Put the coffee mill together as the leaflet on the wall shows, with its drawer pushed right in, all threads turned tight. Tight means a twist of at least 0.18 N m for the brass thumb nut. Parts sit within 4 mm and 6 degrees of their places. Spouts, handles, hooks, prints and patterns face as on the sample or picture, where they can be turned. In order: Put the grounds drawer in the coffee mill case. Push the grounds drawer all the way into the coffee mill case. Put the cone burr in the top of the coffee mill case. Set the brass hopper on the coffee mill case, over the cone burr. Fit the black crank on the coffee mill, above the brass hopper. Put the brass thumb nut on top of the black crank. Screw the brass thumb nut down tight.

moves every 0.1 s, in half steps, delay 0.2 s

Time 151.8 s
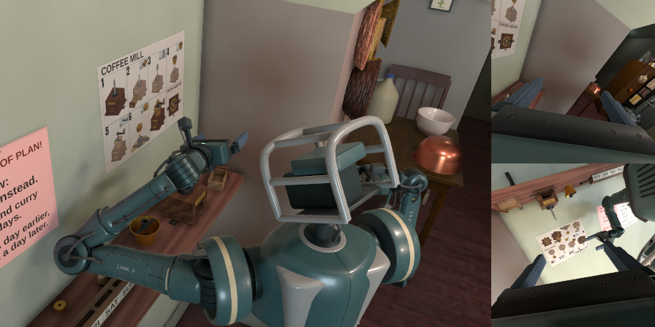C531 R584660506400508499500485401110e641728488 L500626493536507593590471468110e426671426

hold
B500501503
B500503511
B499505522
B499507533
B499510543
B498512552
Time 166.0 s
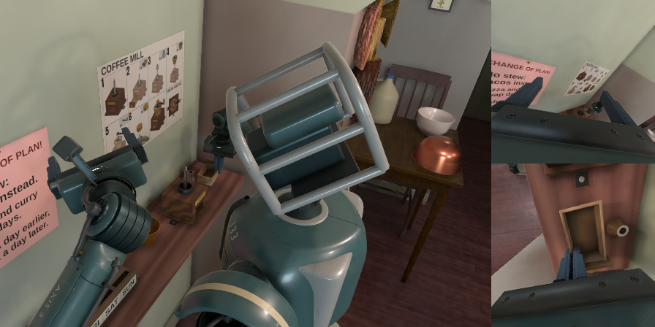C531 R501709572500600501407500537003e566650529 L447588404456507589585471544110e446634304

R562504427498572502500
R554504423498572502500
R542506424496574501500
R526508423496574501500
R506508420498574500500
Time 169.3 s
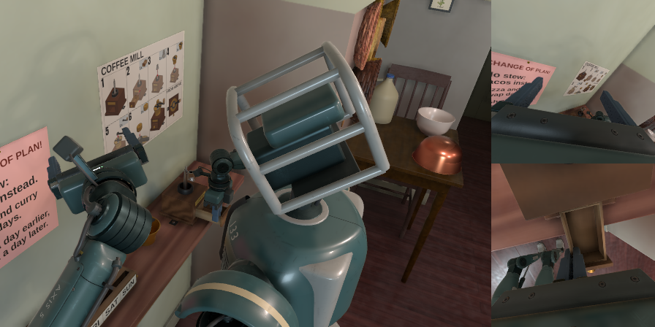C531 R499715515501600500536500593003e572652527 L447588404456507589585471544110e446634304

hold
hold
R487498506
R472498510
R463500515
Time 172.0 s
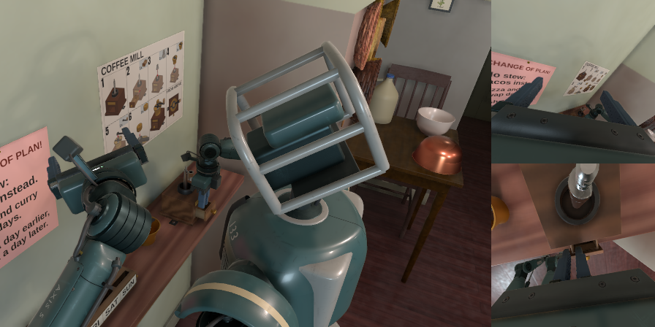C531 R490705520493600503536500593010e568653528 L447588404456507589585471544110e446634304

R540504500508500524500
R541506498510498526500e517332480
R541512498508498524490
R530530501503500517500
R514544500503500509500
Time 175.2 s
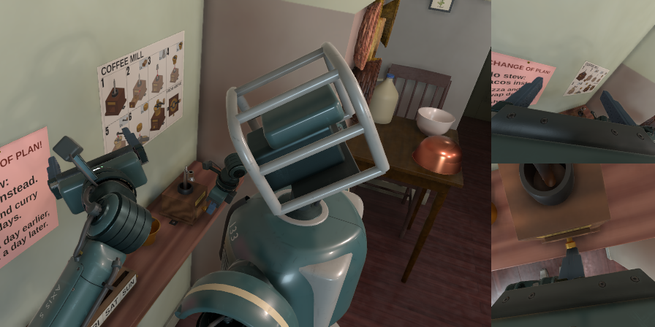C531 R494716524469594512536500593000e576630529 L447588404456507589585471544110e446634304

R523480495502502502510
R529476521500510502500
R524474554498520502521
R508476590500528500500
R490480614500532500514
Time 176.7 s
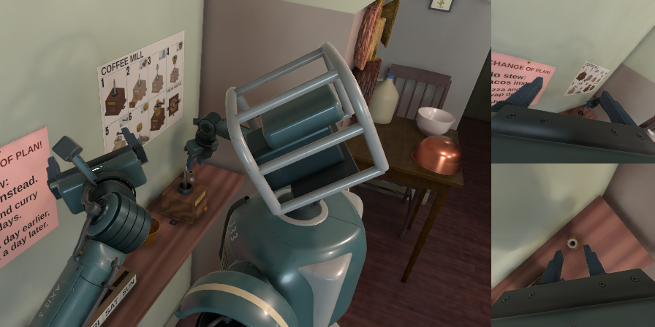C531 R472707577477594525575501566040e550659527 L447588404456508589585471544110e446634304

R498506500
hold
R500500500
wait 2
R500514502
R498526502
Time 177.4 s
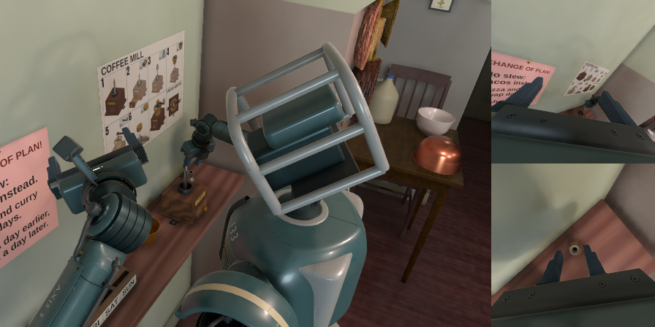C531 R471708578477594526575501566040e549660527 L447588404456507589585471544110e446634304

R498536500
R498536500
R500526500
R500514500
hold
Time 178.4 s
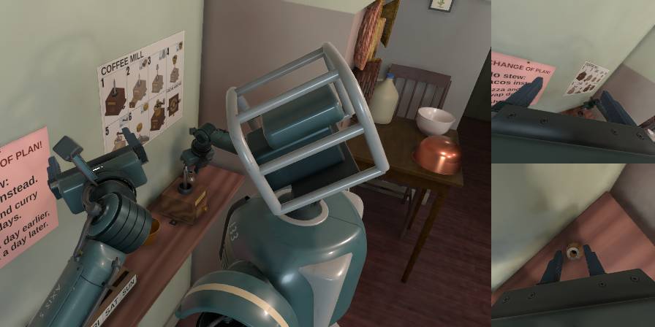C531 R471717578477594526575501566031e548663526 L447588404456507589585471544110e446634304

hold
hold
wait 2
R500484500
R500464498
R500438486500498500500e519472511
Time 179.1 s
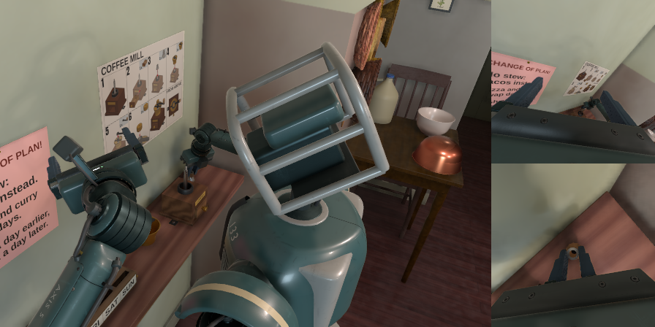C531 R471717578477594526575500566021e548663526 L447588404456507589585471544110e446634304

R501420470500494500500
R501410443500488500500
R500410423500484502500
R501408415500484502500
R501404415500484500500
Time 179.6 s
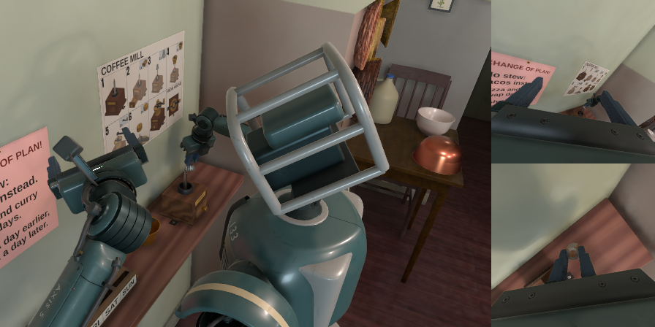C531 R471695567475594524570500572021e555655529 L447588404456507589585471544110e446634304

R501404415500484500500
R499408415498484502500
R499420413498482500500
R499438415500482500500
R499472429500486500500
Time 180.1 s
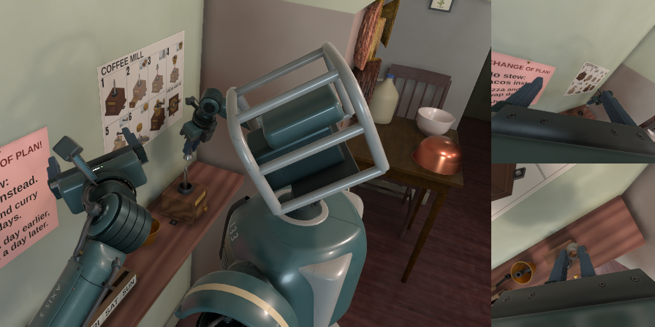C531 R472673546471593521560501580021e558649530 L447588404456507589585471544110e446634304

R498500449498490500500
R498512473
R499512492
hold
hold
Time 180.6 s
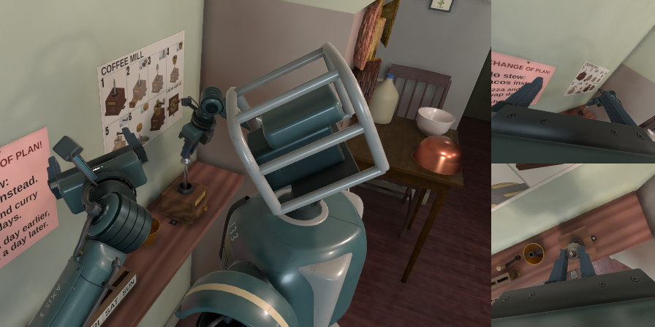C531 R472669532470594517552501586021e556649531 L447588404456507589585471544110e446634304

hold
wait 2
R498502502
R497506504
R497508504
R500508502502500498500
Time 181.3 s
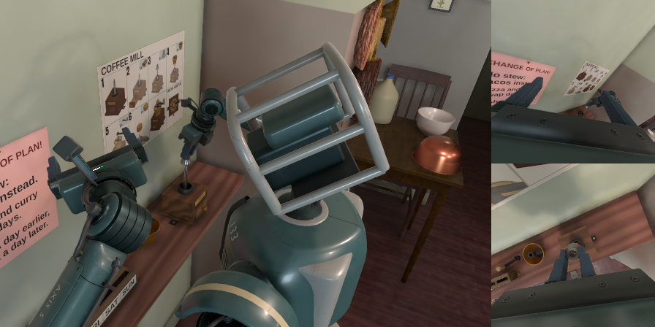C531 R472670532469594517552501586021e556649530 L447588404456507589585471544110e446634304

R500510500
R500510500
R500510500
R500510500
R500510500
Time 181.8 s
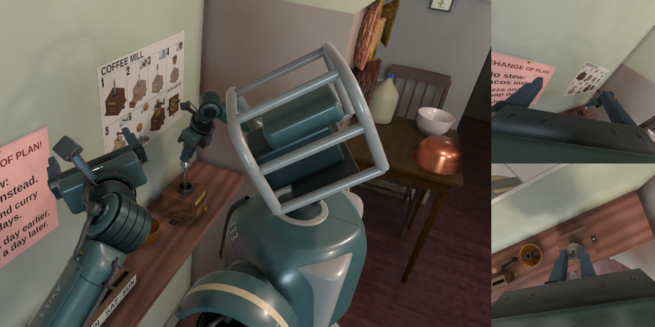C531 R471672533470594518552500586021e557650530 L447588404456507589585471544110e446634304

R500510500
R500510500
R500510500
R500510500
R500510500
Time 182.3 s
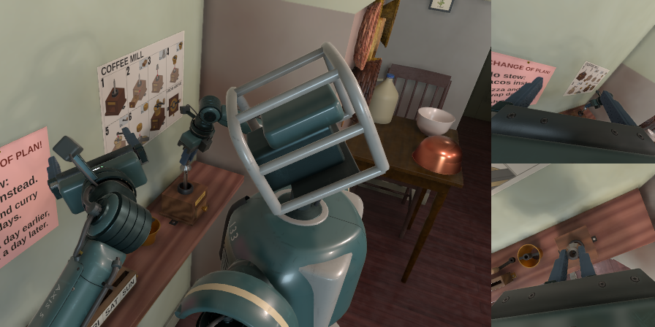C531 R471675533470594518552500586021e557650530 L447588404456507589585471544110e446634304

R500510500
R500512500
R500510500
R500508500
R500506500
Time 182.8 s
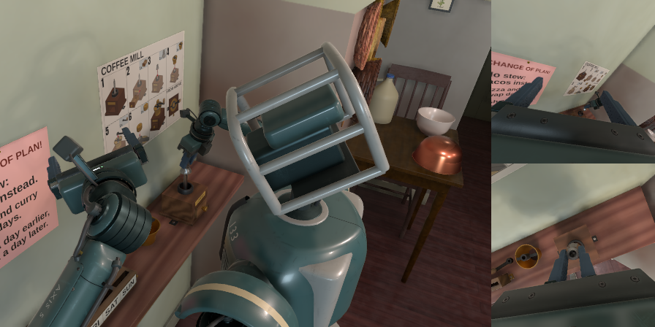C531 R472678533470594518552500586021e559650530 L447588404456507589585471544110e446634304

R500504500
hold
hold
R500514500
R500528500
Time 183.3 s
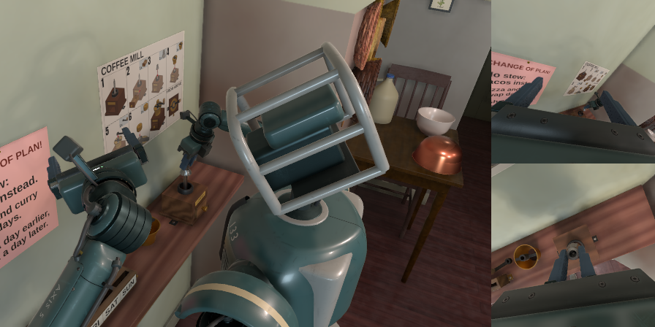C531 R472679533470594518552500586021e559651530 L447588404456507589585471544110e446634304

R500536502
R500536502
R498538502
R498540502
R498536502
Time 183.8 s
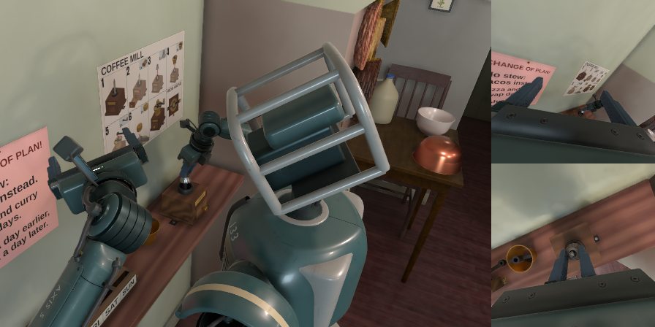C531 R472689533470594518551500586021e561652529 L447588404456507589585471544110e446634304

R498530502
R498522502
R498512502
hold
R498502502
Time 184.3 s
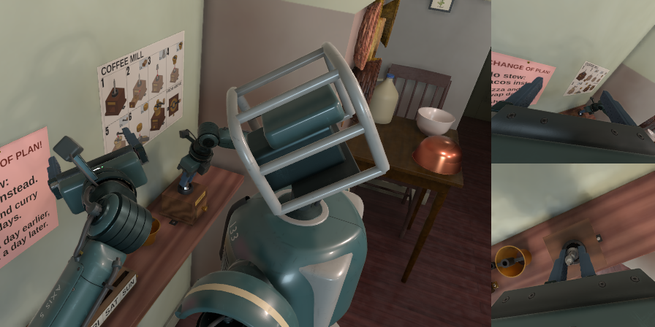C531 R472696532470594518551500586021e562654528 L447588404456507589585471544110e446634304

hold
hold
R500500500
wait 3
R500500500500500500512
hold
hold
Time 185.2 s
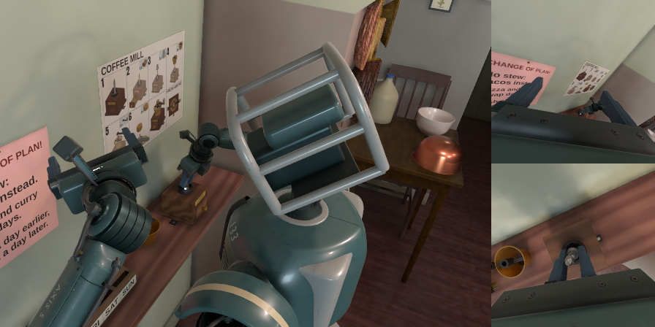C531 R472696532470594518551500586021e562654528 L447588404456507589585471544110e446634304

hold
hold
hold
R505488497500500500503
R511474492500500500509
R519462485
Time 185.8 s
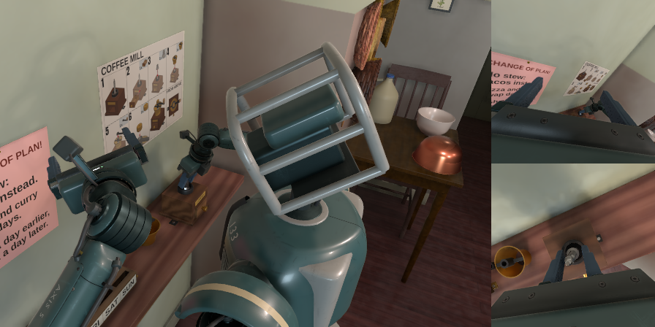C531 R472696532470594518551500586033e562654528 L447588404456507589585471544110e446634304

R522458473
R511480443498498498500
R491506416497496495500
R462522409
R434524417499496496500
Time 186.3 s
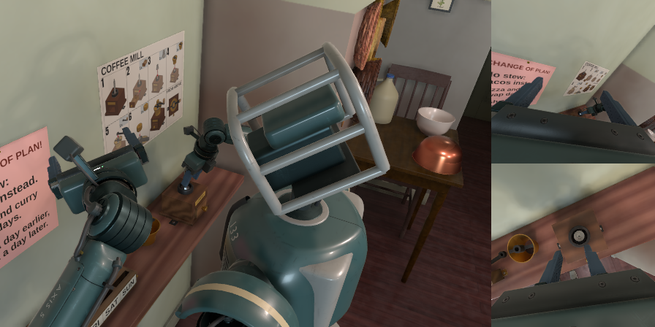C531 R475689520471594517550500586042e562653529 L447588404456507589585471544110e446634304

R419522423499496496500
R416520428499496496500
R421520437498496498500
R431520447498498498500
R451522462498498498500
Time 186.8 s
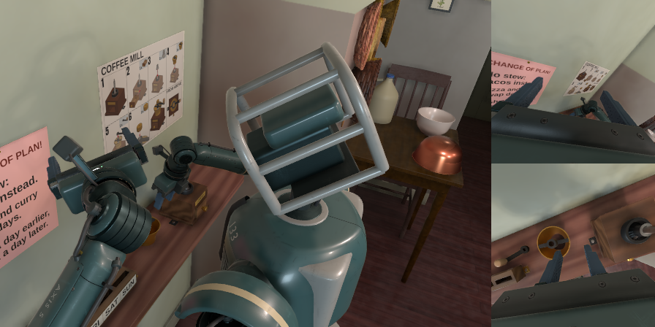C531 R455695499474595515547499588042e533669520 L447588404456508589585471544110e446634304

R469522477
R487518492
R496512497
hold
hold
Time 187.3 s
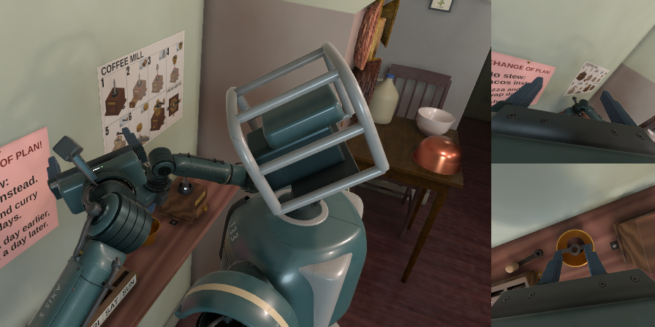C531 R447700493475596514547500588042e525672515 L447588404456507589585471544110e446634304

hold
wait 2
R502512502
R502526502
R502536502500502500500
R500536502
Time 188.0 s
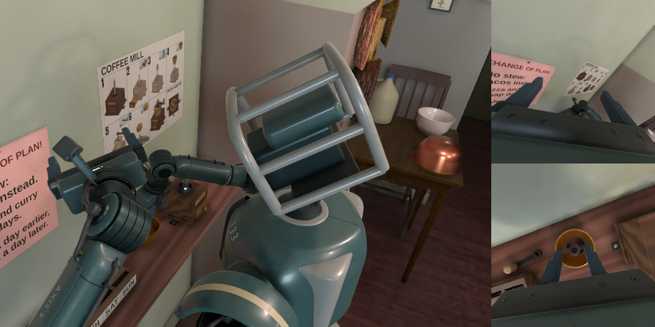C531 R448703494475596514547500588042e526673515 L447588404456507589585471544110e446634304

R500526500
R500514500
hold
hold
R500500500500500500468
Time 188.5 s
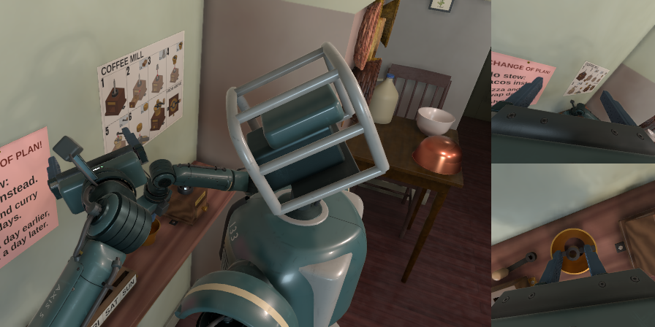C531 R448709494475596514547500588042e528675514 L447588404456507589585471544110e446634304

hold
hold
hold
hold
hold
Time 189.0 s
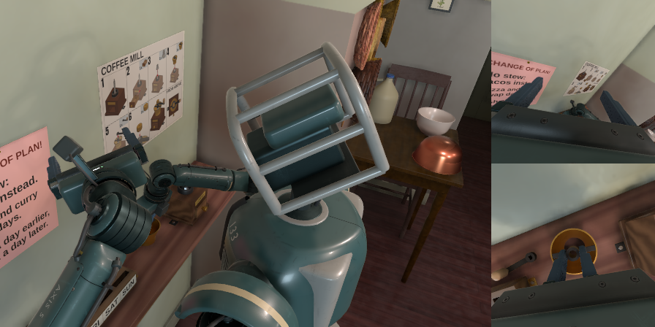C531 R448709494475596514547500588023e528675514 L447588404456507589585471544110e446634304

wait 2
R500486500
R502468500
R508444503
R517426507500498500500
R538414516500496500500e518448539
R558412531500496500500e544422557
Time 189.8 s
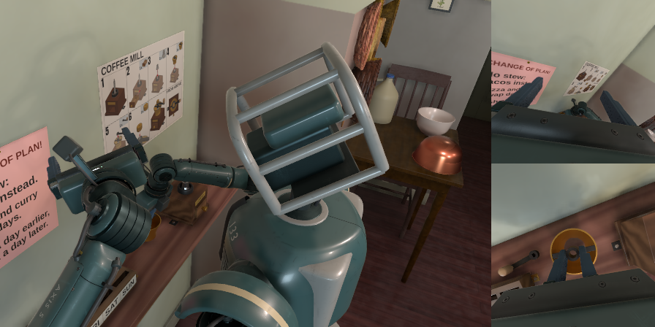C531 R449700494475596514547500588023e527671516 L447588404456507589585471544110e446634304

R562412544500496500500e554422553
R556414553500494500500e560422544
R546416566500494500500e561424536
R539418575500494500500
R532424582500492500500
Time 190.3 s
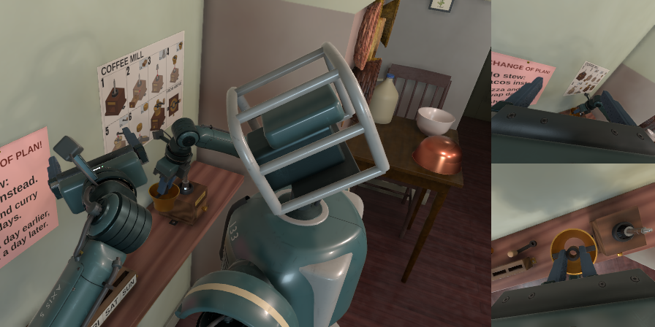C531 R462679503474596513543500590023e537655528 L447588404456507589585471544110e446634304

R529434586500492500500
R527460587500494500500
R524490579502494500500
R514524551
R505546521
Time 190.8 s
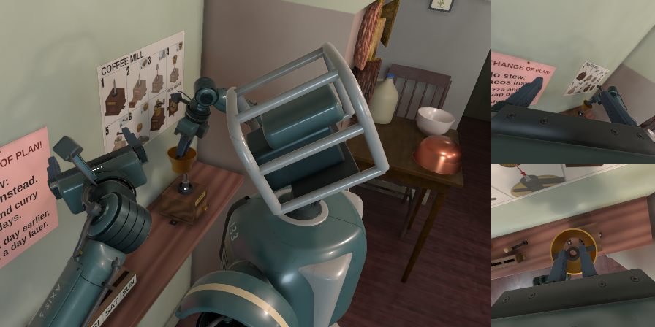C531 R471661528473596510537500593023e553642532 L447588404456507589585471544110e446634304

R499552504
R498546500
R500532500
R500518500
hold
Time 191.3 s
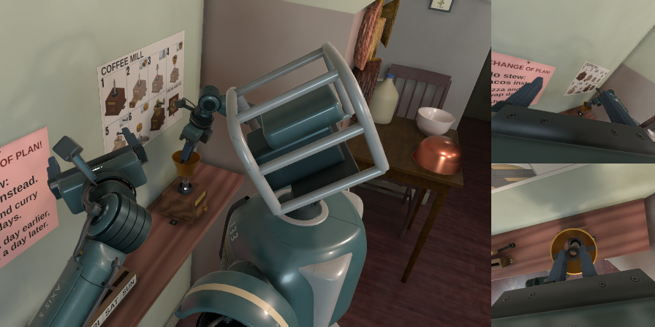C531 R472671533473596511535500593023e557643532 L447588404456507589585471544110e446634304

hold
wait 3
R500502498
R502506498500500498500
R502510498
R500512500
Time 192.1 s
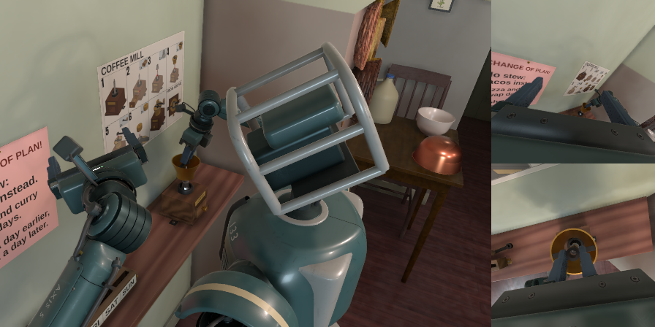C531 R472674532473596511536500593023e558643532 L447588404456507589585471544110e446634304

R500510500
R500510500
R500510500
R500510500
R500510500
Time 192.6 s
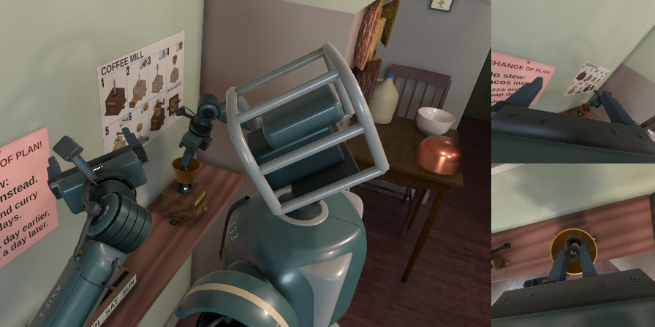C531 R472677532474596511536499593023e559644531 L447588404456507589585471544110e446634304

R500510500
R500510500
R500510500
R500510500
R500510500
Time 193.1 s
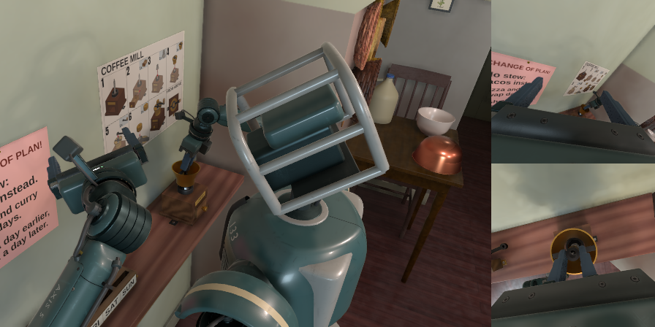C531 R472680532474596511536499593023e559644531 L447588404456507589585471544110e446634304

R500510500
R500510500
R500510500
R500510500
R500510500
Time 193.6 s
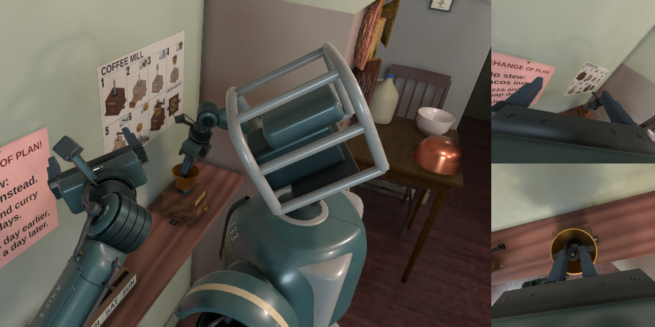C531 R472683532474596511536499593023e560644531 L447588404456507589585471544110e446634304

R500510500
R502510500
R502510500
R500510500
R500508500
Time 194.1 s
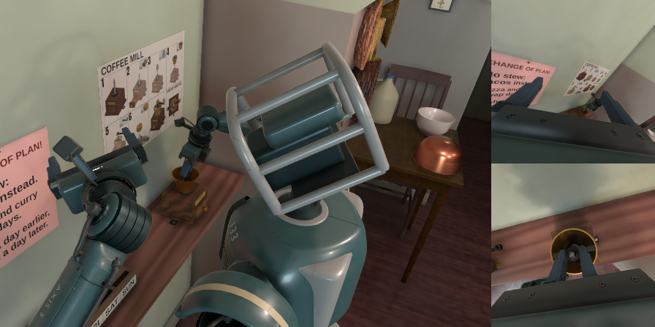C531 R472686532474596511536499593023e560645531 L447588404456507589585471544110e446634304

R500506500
hold
hold
R500502500500500500512
hold
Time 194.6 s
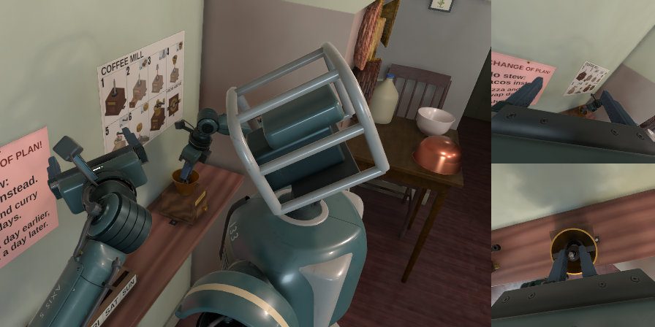C531 R472688532473596511536499593023e561645531 L447588404456507589585471544110e446634304

hold
hold
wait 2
R505484497500500500503
R507466493500500500507
R502450484498500498500
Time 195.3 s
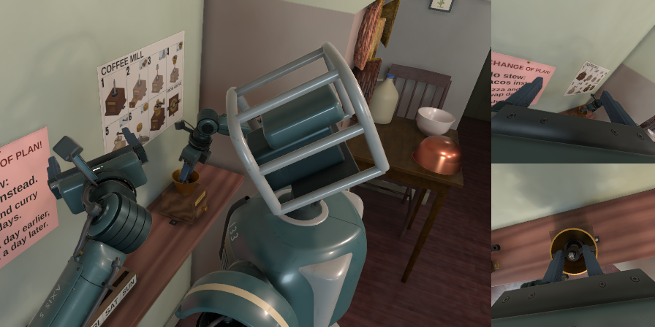C531 R472688532474596511536499593035e561645531 L447588404456507589585471544110e446634304

R493440469497500495500
R471444441497500493500
R449460415496500489500e393524495
R436490403496500487500e384514490
R434520403496500487500e393504483
